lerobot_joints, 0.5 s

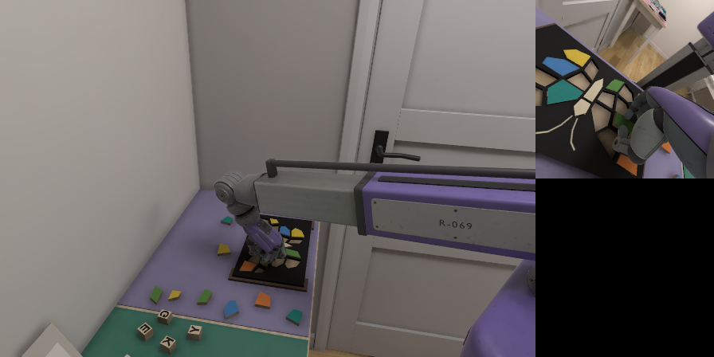R joints -15 76 211 -8 -105 162, 632 124 19, 10 9 -99, -84 -53 -13, 0, tips 18 33 104, 19 62 105, 7 32 70, -8 28 65, -17 31 56. Torso joints 701. Base. Camera 93 599 650, 66 -59 -47, -65 -76 2
{"j1.pos": -15.3, "j2.pos": 76.2, "j3.pos": 210.9, "j4.pos": -7.7, "j5.pos": -104.7, "j6.pos": 162.2, "grip.pos": 0, "thumb_x.pos": 18.0, "thumb_y.pos": 32.9, "thumb_z.pos": 104.2, "index_x.pos": 18.6, "index_y.pos": 62.2, "index_z.pos": 104.5, "middle_x.pos": 6.9, "middle_y.pos": 31.9, "middle_z.pos": 70.4, "ring_x.pos": -7.6, "ring_y.pos": 28.5, "ring_z.pos": 64.7, "little_x.pos": -16.7, "little_y.pos": 31.2, "little_z.pos": 56.4, "t1.pos": 701.0, "forward.pos": 0.0, "left.pos": 0.0, "turn_left.pos": 0.0}

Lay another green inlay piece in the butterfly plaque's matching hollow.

{"j1.pos": -16.4, "j2.pos": 75.6, "j3.pos": 226.5, "j4.pos": -10.4, "j5.pos": -108.2, "j6.pos": 163.8, "grip.pos": 0, "thumb_x.pos": 18.1, "thumb_y.pos": 37.4, "thumb_z.pos": 101.0, "index_x.pos": 19.5, "index_y.pos": 56.4, "index_z.pos": 101.8, "middle_x.pos": 6.9, "middle_y.pos": 31.9, "middle_z.pos": 70.2, "ring_x.pos": -7.7, "ring_y.pos": 28.4, "ring_z.pos": 63.7, "little_x.pos": -15.7, "little_y.pos": 30.4, "little_z.pos": 57.8, "t1.pos": 701.0, "forward.pos": 0.1, "left.pos": 0.0, "turn_left.pos": 0.0}
